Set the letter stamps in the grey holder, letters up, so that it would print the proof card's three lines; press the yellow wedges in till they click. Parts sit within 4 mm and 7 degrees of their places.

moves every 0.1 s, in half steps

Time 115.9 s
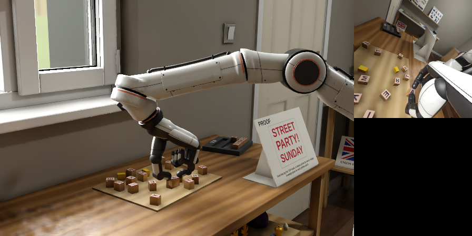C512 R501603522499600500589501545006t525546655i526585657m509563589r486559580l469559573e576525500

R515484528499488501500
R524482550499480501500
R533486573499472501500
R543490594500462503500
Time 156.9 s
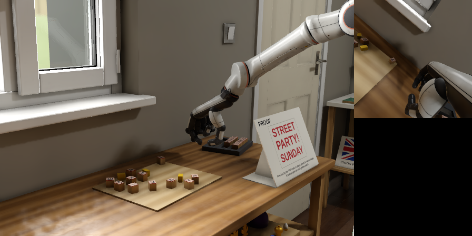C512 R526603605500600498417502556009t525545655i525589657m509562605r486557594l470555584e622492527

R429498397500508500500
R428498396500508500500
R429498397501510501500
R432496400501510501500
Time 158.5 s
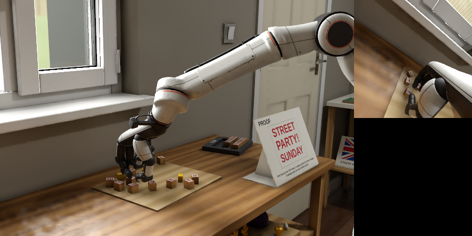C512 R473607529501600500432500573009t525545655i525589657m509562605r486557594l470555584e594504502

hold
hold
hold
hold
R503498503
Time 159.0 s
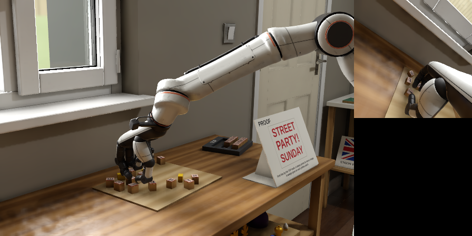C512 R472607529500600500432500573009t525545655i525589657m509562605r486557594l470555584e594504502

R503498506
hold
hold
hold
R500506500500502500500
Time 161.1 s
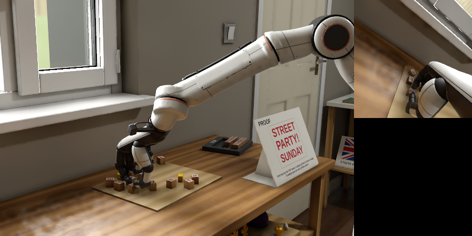C512 R472611530500600499433500574003t524549655i526583657m509561598r486557588l470557579e593505502

R503478500r500501496l501501497
R501464501i502488494m500500496r500501496l500501497
R503460503m500500496r500501496l500501497
R503472503
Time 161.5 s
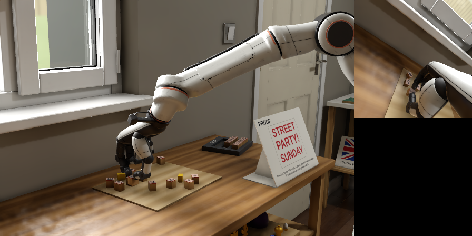C512 R472605530499600499433500574002t524549655i526584657m509561594r486558584l470558576e595503502

Rm500501497r499501496l500501497
hold
Rt502512494m500502498r499502498
R504496501
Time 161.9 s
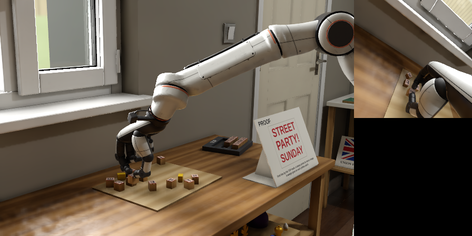C512 R472604530500600499433500574003t524549655i526583657m509563590r486559580l469559573e595503502

R510494507m500501498r500502499l500500499
R519494518
R533496532500502500500
R546496544500506500500
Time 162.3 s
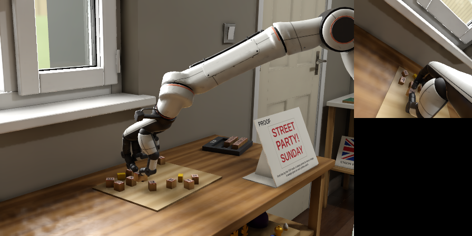C512 R477603535499600499434500575004t525549655i526583657m509564589r486561580l469559572e598501503

R561494558500508500500
R571498567501508499500
R574504570501508499500
R565512562501506499500
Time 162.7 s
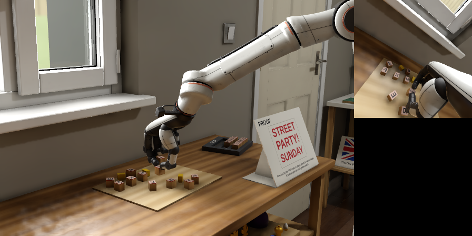C512 R492604549499600500438500579004t525549655i526583657m509564589r486561580l469559572e607495507

R541526539
R519538515
R506532503
R501514499
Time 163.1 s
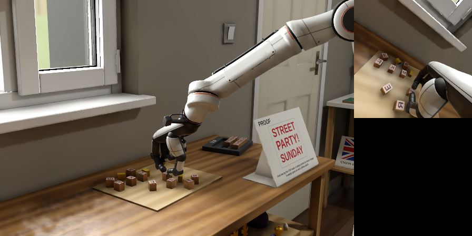C512 R495610553500600500439500579004t525549655i526583657m509564589r486561580l469559572e607495509

R501502499
hold
R501498501
hold
Rt501509496i501491496
Rt500503499i500497499
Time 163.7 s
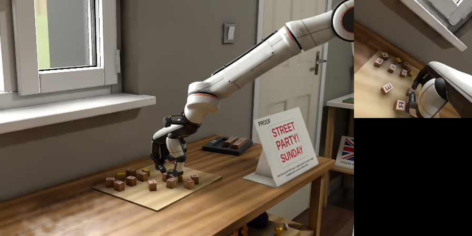C512 R495611553500600501439500579004t525549655i526583657m509564589r486561580l469559572e607495509

Rt500499500i500501500
Rt500498500
Rt500497500i500503500
R503498500i500503500m500499504r500499502l500499502
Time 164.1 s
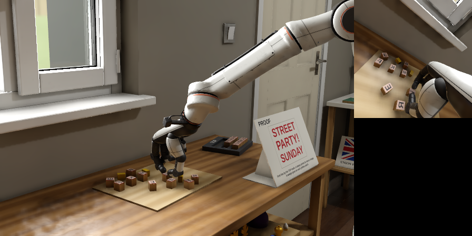C512 R495611553500600501439500579006t525547655i526585657m509564589r486561580l469559572e607495509

Rt500499500m500498509r500498506l501496504
Ri499501500m500498512r500498505l501497507
R503498500500502500500m500499510r500498509l501499504
R503492500500504500500m499500507l501500503
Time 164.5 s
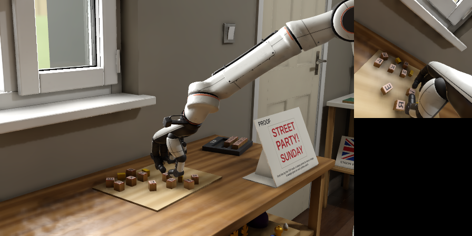C512 R496611553500600501439500580007t524546655i525587657m509561601r486558586l469556578e607495509

R500486500500510500500r500499506l500501504
R500486500500522500500m500501503l500501504
R503490500500534500500t500498499i500502499r500500503l500500504
R503492500500548500500t500497500i500503499
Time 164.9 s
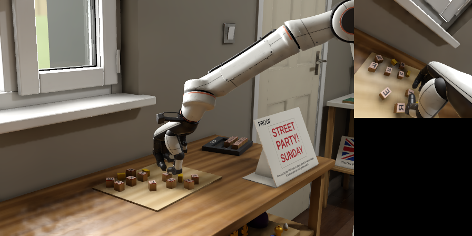C512 R496609552500600500449500586008t524546655i525588657m509561605r486557592l469557582e605496508

R501490499500558500500
R501492499501560499500l501499501
R501492499501562499500
R501492499501564499500
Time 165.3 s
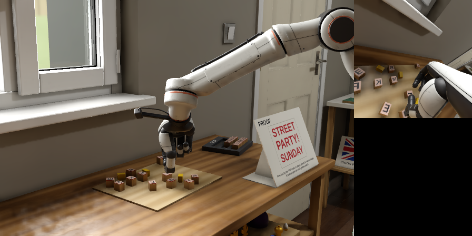C512 R496606552499600500496500600012t524543655i525591656m509562605r486557594l470555584e597502506

R501492499501562499500
R501492496500560497500
R501494496500562497500
R501500496500560497500
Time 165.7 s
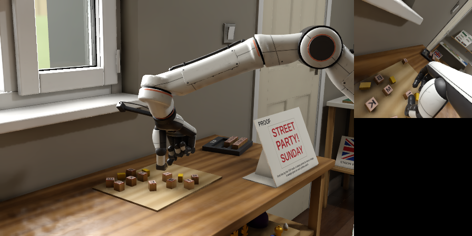C512 R495605551499600501543500590012t524543655i525591656m509562605r486557594l470555584e585513506

R501504496499558499500
R500506497500552500500
R501508499500540500500
R503510500499524499500
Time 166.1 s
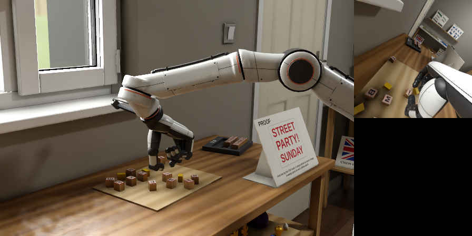C512 R495606550499600501574500568012t524543655i525591656m509562605r486557594l470555584e576526509

R503510503499512499500
hold
R503500500
hold
